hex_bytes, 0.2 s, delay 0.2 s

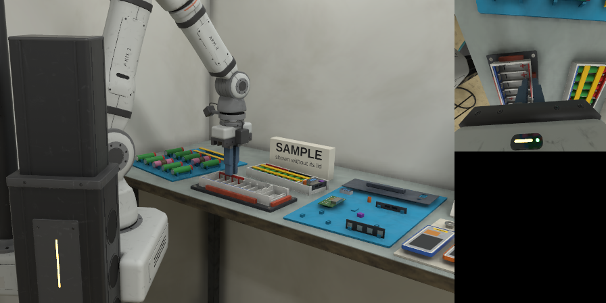R 16 392 1355, 0 100 1, 65 -1 76, 9. Camera 1257, 0 25 97, 100 -1 0

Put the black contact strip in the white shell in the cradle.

8008027B9800800800E9E
